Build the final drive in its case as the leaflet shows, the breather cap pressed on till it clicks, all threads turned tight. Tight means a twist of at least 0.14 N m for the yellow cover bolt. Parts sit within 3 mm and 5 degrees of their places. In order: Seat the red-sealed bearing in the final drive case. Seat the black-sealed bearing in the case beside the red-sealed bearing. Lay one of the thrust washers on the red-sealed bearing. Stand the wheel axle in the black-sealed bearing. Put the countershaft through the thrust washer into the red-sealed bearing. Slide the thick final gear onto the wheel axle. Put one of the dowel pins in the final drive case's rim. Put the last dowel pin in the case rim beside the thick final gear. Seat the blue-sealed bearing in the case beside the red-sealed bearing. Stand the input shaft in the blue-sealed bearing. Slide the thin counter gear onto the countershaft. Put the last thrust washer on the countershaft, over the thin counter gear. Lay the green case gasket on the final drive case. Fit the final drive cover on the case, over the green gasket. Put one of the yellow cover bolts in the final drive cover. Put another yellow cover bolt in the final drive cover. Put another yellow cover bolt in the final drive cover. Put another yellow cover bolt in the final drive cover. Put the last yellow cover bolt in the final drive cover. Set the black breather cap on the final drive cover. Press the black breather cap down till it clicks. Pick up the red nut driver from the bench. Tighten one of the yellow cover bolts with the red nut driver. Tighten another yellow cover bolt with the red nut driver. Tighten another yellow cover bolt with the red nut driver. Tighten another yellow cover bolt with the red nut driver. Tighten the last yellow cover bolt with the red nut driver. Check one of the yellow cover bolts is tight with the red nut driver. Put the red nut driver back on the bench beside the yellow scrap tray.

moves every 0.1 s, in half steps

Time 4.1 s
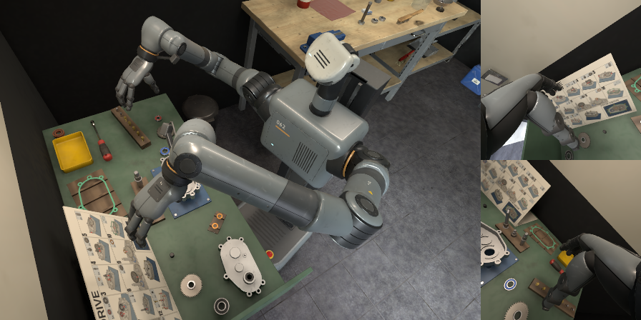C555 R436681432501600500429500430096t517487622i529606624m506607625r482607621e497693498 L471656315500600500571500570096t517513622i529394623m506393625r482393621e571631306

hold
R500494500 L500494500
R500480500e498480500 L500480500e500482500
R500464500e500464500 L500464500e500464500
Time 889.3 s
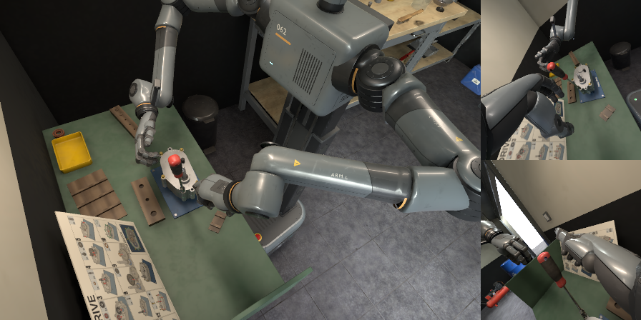C555 R467669367578527444444493418000t567595579i527581605m506585611r484579605e462627495 L505663328500600501579501438058t517490624i527416624m506416624r487460567e609597308

R488482467502502468500
R490484469502502470500
R492484471502502474500
R496488472502502476500
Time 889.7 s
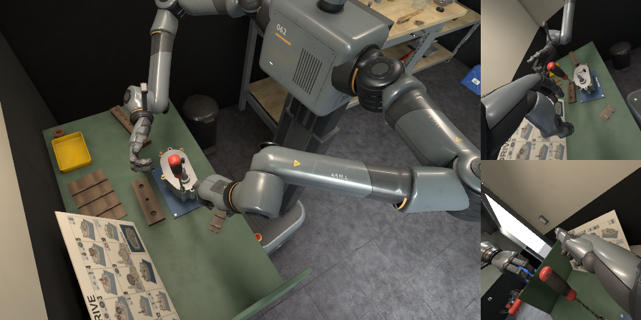C555 R465665360582510443443506418000t567595579i527581605m506585611r484579605e459628488 L505663328500600501579501438058t517490624i527416624m506416624r487460567e609597308

R500492474501502480500
R501498484
hold
hold
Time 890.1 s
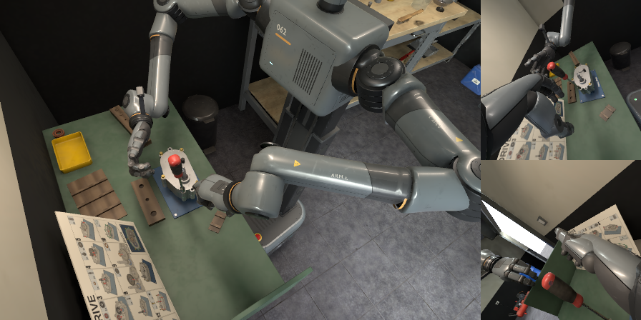C555 R465664357582505443443511419000t567595579i527581605m506585611r484579605e459629485 L505663328500600501579501438058t517490624i527416624m506416624r487460567e609597308

hold
R508498501
R514498499
R520500498500500498500
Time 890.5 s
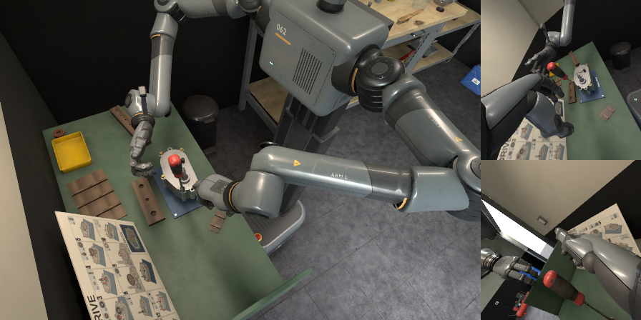C555 R467664357582505443443511419000t567595579i527581605m506585611r484579605e459629485 L505663328500600501579501438058t517490624i527416624m506416624r487460567e609597308

R522500498
R520498498
R520498500
R520500500
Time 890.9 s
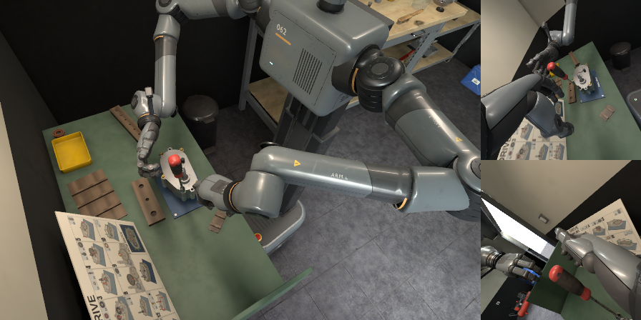C555 R472664356582505443443511419000t567595579i527581605m506585611r484579605e460631486 L505663328500600501579501438058t517490624i527416624m506416624r487460567e609597308

R522500498
R520500498
R520500498
R522498498
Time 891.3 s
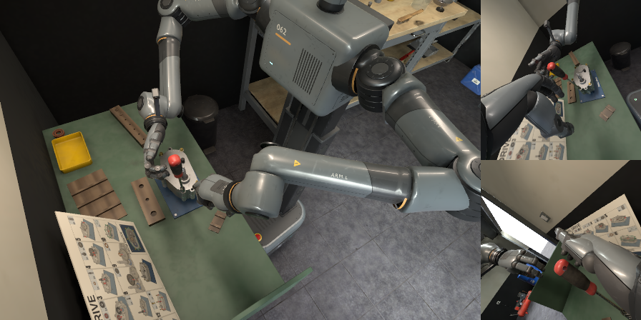C555 R476664356582505443443511419000t567595579i527581605m506585611r484579605e461633487 L505663328500600501579501438058t517490624i527416624m506416624r487460567e609597308

R522500498
R520498498
R520498498
R520500500502502500500
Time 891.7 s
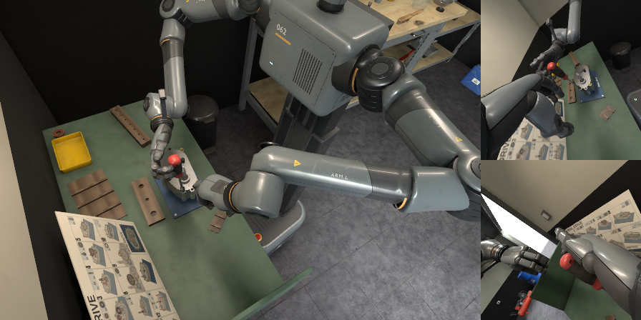C555 R481664355582505443442512419000t567595579i527581605m506585611r484579605e462635488 L505663328500600501579501438058t517490624i527416624m506416624r487460567e609597308

R520500500
R518500497500500500500
R518500497
hold
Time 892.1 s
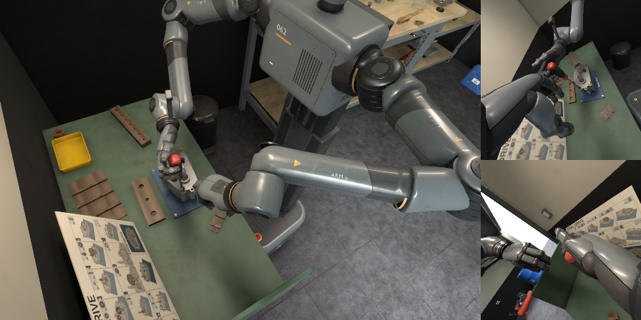C555 R485664355582505442442512419000t567595579i527581605m506585611r484579605e464638488 L505663328500600501579501438058t517490624i527416624m506416624r487460567e609597308

hold
R500500500
hold
Ri499492497m500491496r501492496
Ri499487493m500486493r501486493
Ri499488493m500486492r501487492
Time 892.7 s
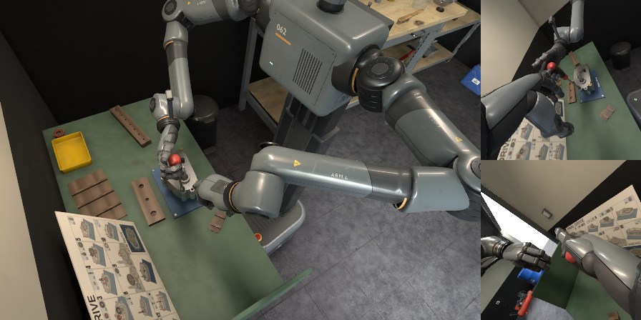C555 R485664355582505442442512419000t567595579i526571600m506574606r485569600e464638488 L505663328500600501579501438058t517490624i527416624m506416624r487460567e609597308

Ri499489492m500487491r501488491
Ri499490491m500489490r501490490
Ri499491491m500490490r501491490
Ri500493490m500492489r500493489
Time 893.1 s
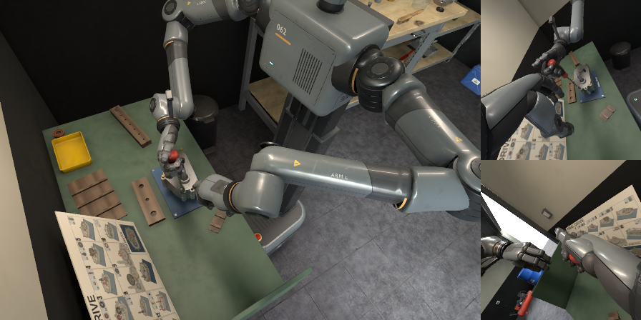C555 R485664355582505442442512419000t567595579i526559589m506561594r486557588e464638488 L505663328500600501579501438058t517490624i527416624m506416624r487460567e609597308

Ri500494490m500493489r500494489
Ri500494490m500493489r500501502
Ri500494489m500493488
Ri500494489m500494490
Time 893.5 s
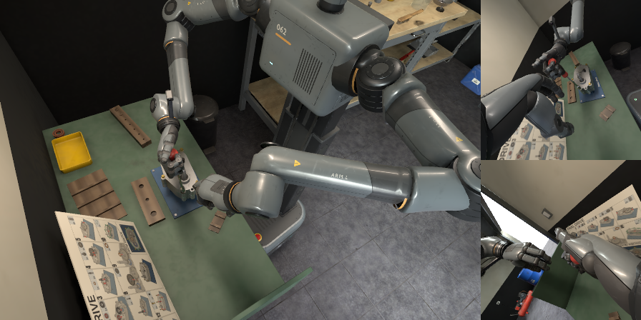C555 R485664355582505442442512419000t567595579i525552576m506552581r486556588e464638488 L505663328500600501579501438058t517490624i527416624m506416624r487460567e609597308

Ri500497495m500501500r500500499
Ri500500501m500501500r500499499
Rt499500500i500501500m500501500
Rt497501500i500501500m500500499r500499499
Rt496502500
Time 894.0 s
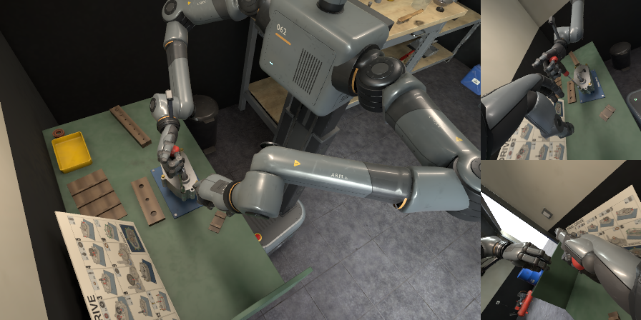C555 R485664355582505442442512419000t565596579i525551574m506552580r486555587e464638488 L505663328500600501579501438058t517490624i527416624m506416624r487460567e609597308

Rt495502499
Rt495502499i500500499m500500499r500499499
Rr500499499
Rt496502499
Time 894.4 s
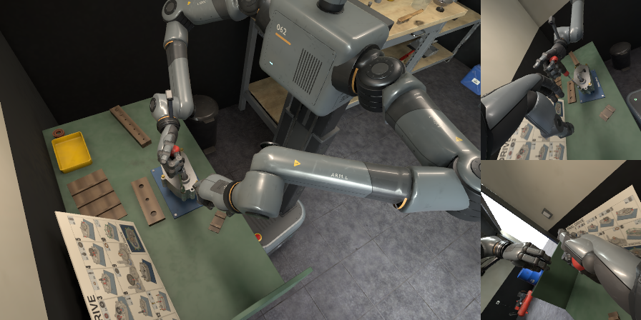C555 R485664355582505442442512419000t560598578i525551574m506552579r486554586e464638488 L505663328500600501579501438058t517490624i527416624m506416624r487460567e609597308

hold
Rr500499499
hold
hold
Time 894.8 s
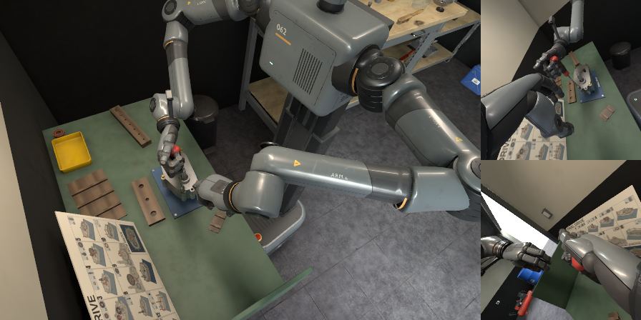C555 R485664355582505442442512419000t558599578i525551574m506552579r486553585e464638488 L505663328500600501579501438058t517490624i527416624m506416624r487460567e609597308

Rt499500500
Rr500499499
hold
hold
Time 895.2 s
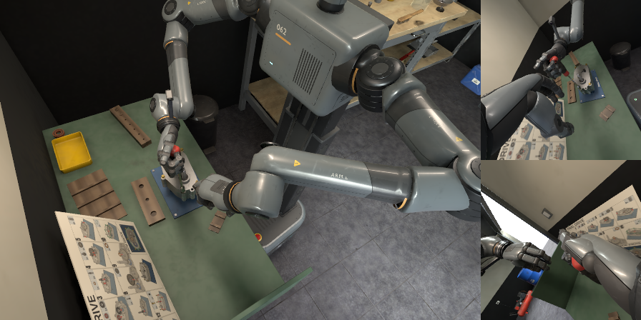C555 R485664355582505442442512419000t558599578i525551574m506552579r486552584e464638488 L505663328500600501579501438058t517490624i527416624m506416624r487460567e609597308

hold
Ri500500501m500500501
Rt504499501i500504509m500504509r500503504
Rt507497501i500507513m500509515r500506507
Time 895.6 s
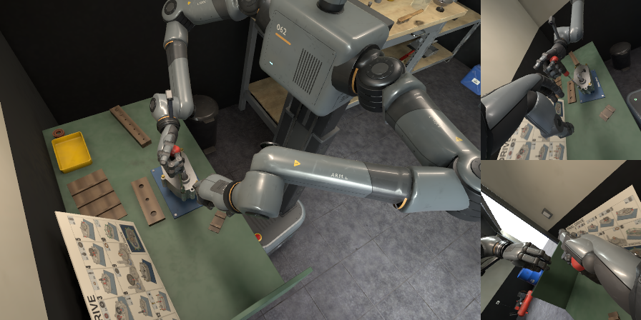C555 R485664355582505442442512419000t560598578i525552579m506554584r486553586e464638488 L505663328500600501579501438058t517490624i527416624m506416624r487460567e609597308

Rt508497501i501510516m500508512r500507508
Rt506497501i500508511m500508510
Rr500502502
Rm500503503
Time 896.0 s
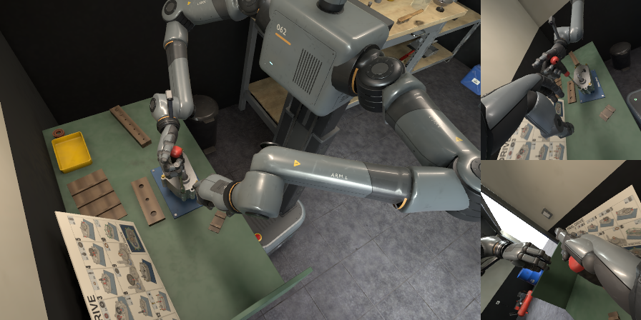C555 R485664355582505442442512419000t567595579i526561592m506563597r486559592e464638488 L505663328500600501579501438058t517490624i527416624m506416624r487460567e609597308

Ri500501500
R502500502498500500500
R504500504496498502500
R506498506494496502500
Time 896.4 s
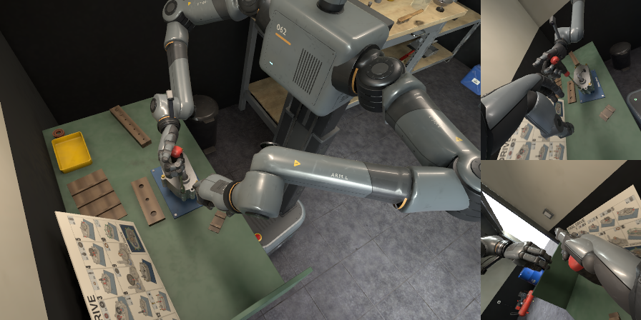C555 R485664355582504443443511419000t567595579i526562592m506564597r486559592e464638489 L505663328500600501579501438058t517490624i527416624m506416624r487460567e609597308

R508498507492494501500
R507500509490494501500
R507500509490494501500
R507500509490494501500
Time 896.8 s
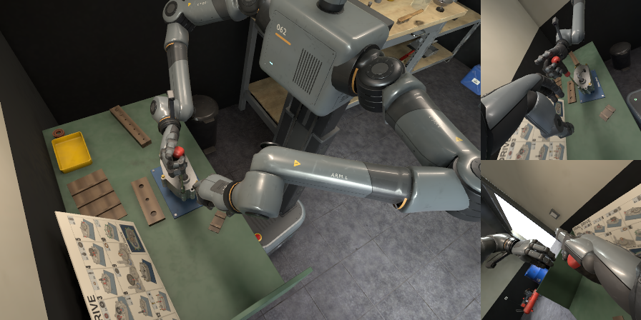C555 R487664357584501447447503416000t567595579i526562592m506564597r486559592e464639488 L505663328500600501579501438058t517490624i527416624m506416624r487460567e609597308

R508498507492496501500
R504500504496498502500
hold
hold
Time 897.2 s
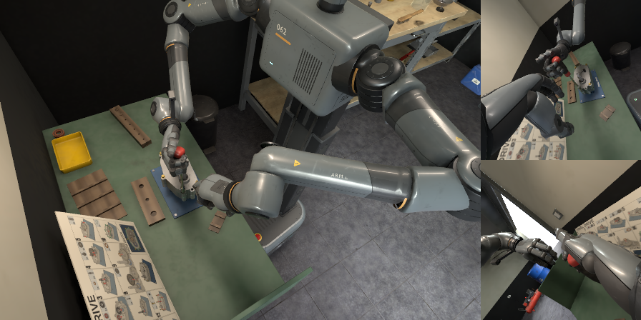C555 R488664358585500448448500415000t567595579i526562592m506564597r486559592e465639488 L505663328500600501579501438058t517490624i527416624m506416624r487460567e609597308

hold
hold
hold
hold
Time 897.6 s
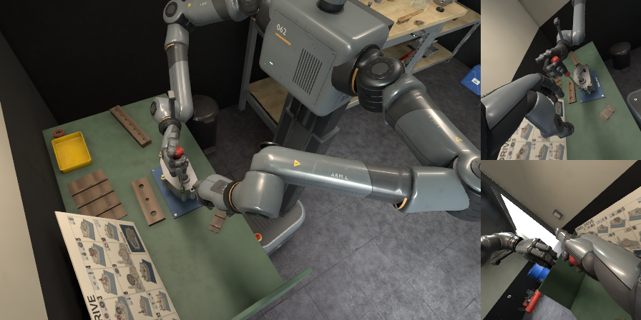C555 R488664358585500448448500415000t567595579i526562592m506564597r486559592e464639488 L505663328500600501579501438058t517490624i527416624m506416624r487460567e609597308

R504498504500486500500
R505498508500468500500
R501500512500456500500
R499502516500446500500
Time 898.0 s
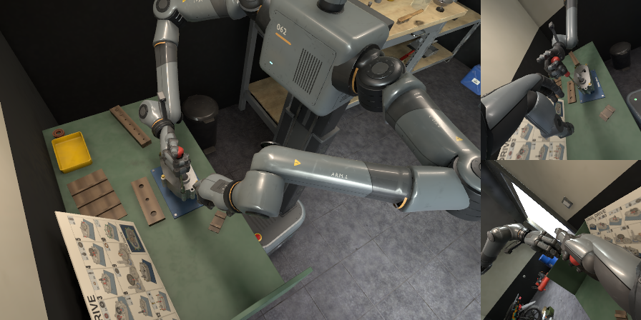C555 R489663361595500470470500405000t567595579i526562592m506564597r486559592e458631481 L505663328500600501579501438058t517490624i527416624m506416624r487460567e609597308

R499502520500438500500
R498500522500436500500
R498500522500438502500
R497500520502442502500
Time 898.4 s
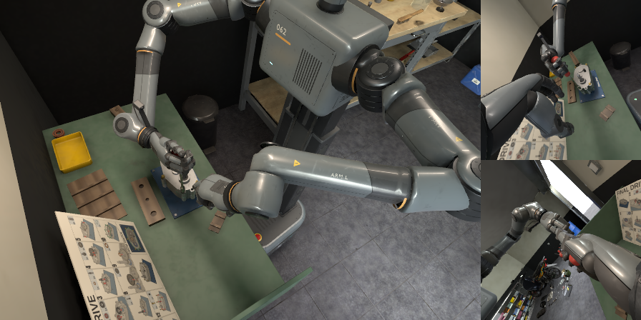C555 R489663367599500515515500401000t567595579i526562592m506564597r486559592e454626462 L505663328500600501579501438058t517490624i527416624m506416624r487460567e609597308

R495498516502450500500
R495498510500460500500i500496495m500495494r500496494
R498500506500476500500i500494490m500493489r500494489
Ri500494490m500493489r500494489
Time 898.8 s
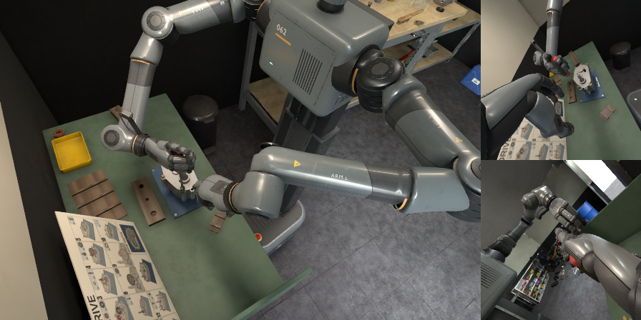C555 R487663370592500538538500408000t567595579i526558585m506558589r486555585e456626449 L505663328500600501579501438058t517490624i527416624m506416624r487460567e609597308

Ri500494490m500493489r500494489
Ri500494489m500493488r500501503
Ri500494489m500493488r500502505
Ri500497496m500497495r500500499
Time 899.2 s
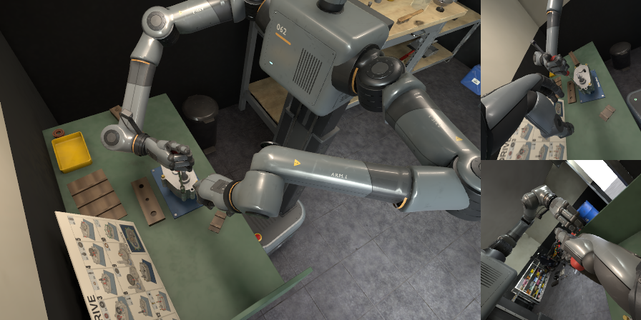C555 R487663370592500538538500408000t568594579i525550572m506550577r486554585e456626449 L505663328500600501579501438058t517490624i527416624m506416624r487460567e609597308

Rt499501500i500500501m500500501r500500499
Rt497502500i500501500m500500499
Rt495502499m500500499r500499499
Rt497501500i500500499m500500499
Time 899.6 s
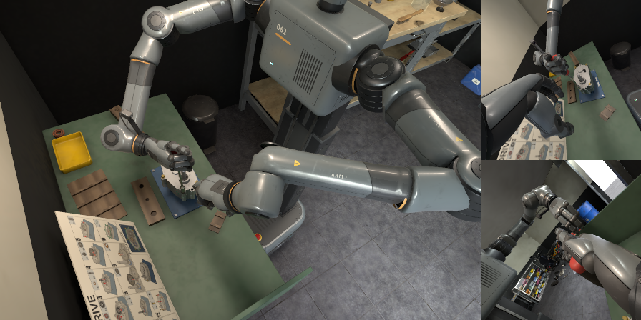C555 R487663370592500538538500408000t565596579i525551572m506551577r486552581e456626449 L505663328500600501579501438058t517490624i527416624m506416624r487460567e609597308

Rt497501499i500500499m500500499
Rt495503499m500500499r500499498
Rt494503499i500500498m500499498
hold
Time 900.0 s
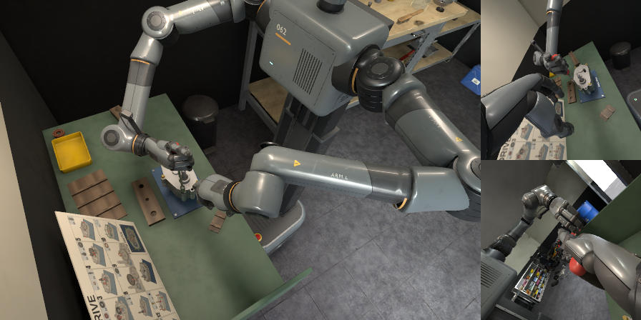C555 R487663370592500538538500408000t561598578i525551571m506551577r486551579e456626449 L505663328500600501579501438058t517490624i527416624m506416624r487460567e609597308

Ri500500498r500499498
Rt498501499m500500498
Ri500500498m500500498
Rr500499498
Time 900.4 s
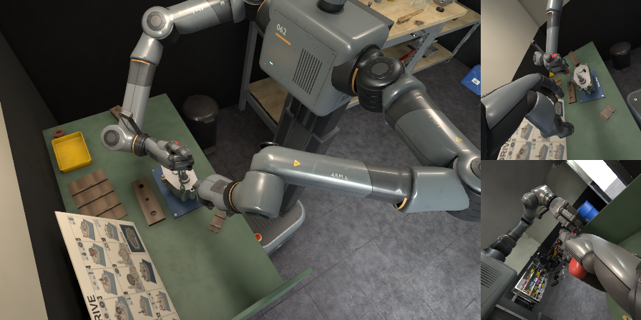C555 R487663370592500538538500408000t558599577i525551569m506550574r486550577e456626449 L505663328500600501579501438058t517490624i527416624m506416624r487460567e609597308

Rr500500499
Rt502499501i500501509m500502509r500503507
Rt506497502i500509525m500516527r499511518
Rt509496502i501526533m500529533r499522525
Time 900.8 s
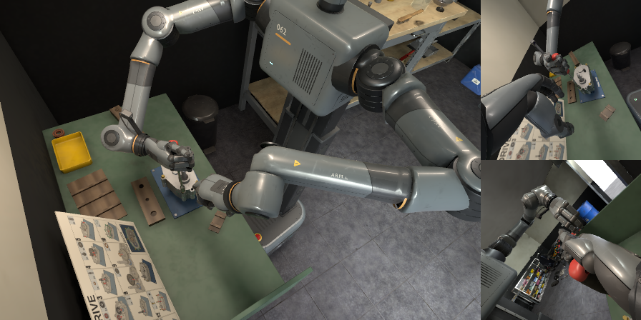C555 R487663370592500538538500408000t561598578i525554585m506557592r486556589e456626449 L505663328500600501579501438058t517490624i527416624m506416624r487460567e609597308

Ri502524524r499520519
Ri501518511r499514509
Rt501499500i501511504m500511504r499511505
hold
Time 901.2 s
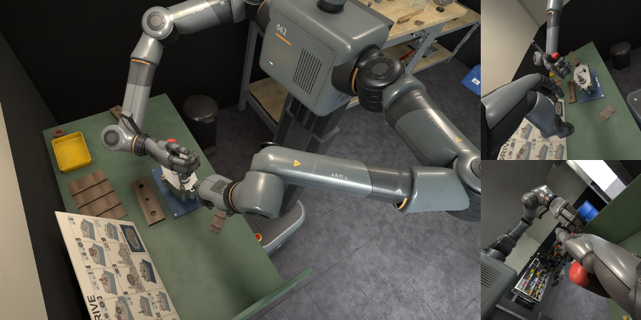C555 R487663370592500538538500408000t567595579i527578604m506582610r484576605e456626449 L505663328500600501579501438058t517490624i527416624m506416624r487460567e609597308

hold
R492500497500502500500
R484500495500504500500
R481500493500506500500
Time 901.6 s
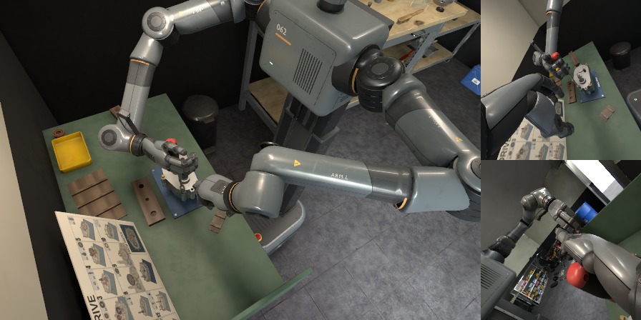C555 R485663369593500537537500407000t567595579i527581605m506585611r484579606e456626448 L505663328500600501579501438058t517490624i527416624m506416624r487460567e609597308

R479500490500506500500
R479500490500506500500
R479500490500506500500
R478502494500508500500
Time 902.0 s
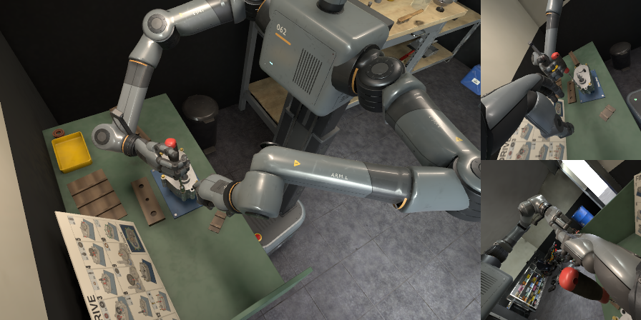C555 R481663367595500532532500405000t567595579i527581605m506585611r484579606e457627447 L505663328500600501579501438058t517490624i527416624m506416624r487460567e609597308

R476502496500510500500
R470500498500516500500
R466500499500520500500
R460502503500524500500
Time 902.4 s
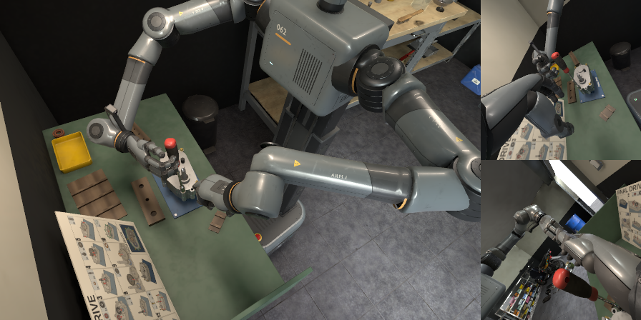C555 R474664366598500520520500402000t567595579i527581605m506585611r484579606e456627450 L505663328500600501579501438058t517490624i527416624m506416624r487460567e609597308

R455504507500530500500
R459508511500530500500
R465508515500528500500
R471508516500526500500
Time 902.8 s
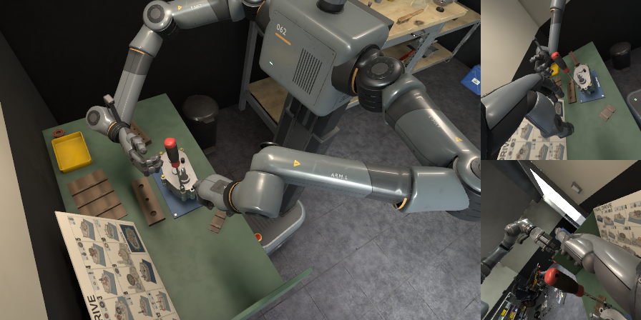C555 R465665368600500498498500400000t567595579i527581605m506585611r484579606e455627460 L505663328500600501579501438058t517490624i527416624m506416624r487460567e609597308

R477506514500522500500
R483506509500516500500
R490504505500510500500
R494502504
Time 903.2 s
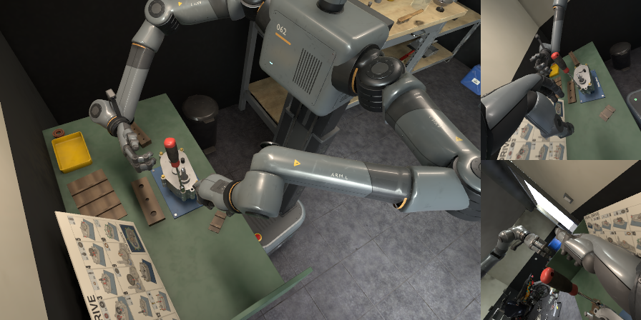C555 R462666369599500487487500401000t567595579i527581605m506585611r484579606e455627467 L505663328500600501579501438058t517490624i527416624m506416624r487460567e609597308

hold
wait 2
Rt502498501i500501502
Rt512478514i500506511m500503503r500501501
Rt506447533i501515518m500509508r500507508
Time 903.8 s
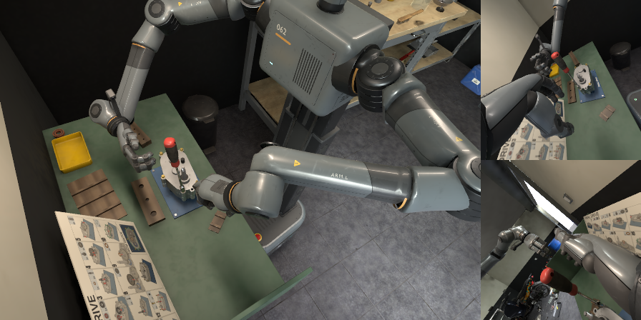C555 R461666369599500487487500401000t570591582i527583608m506585611r484579606e455627467 L505663328500600501579501438058t517490624i527416624m506416624r487460567e609597308

Rt478419542i502525514m500515511r499518513
Rt443412530i501517507m500515509r498521512
Rt446440513m500509505r499517507
Rt465467499m500506502
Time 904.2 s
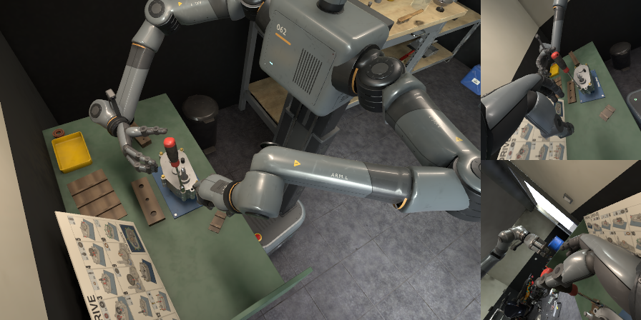C555 R462666369599500487487500401089t531499625i529606623m506603623r482602620e455627467 L505663328500600501579501438058t517490624i527416624m506416624r487460567e609597308

Rt487488497m500504502r500504501
Rt494495498r500503500
hold
hold
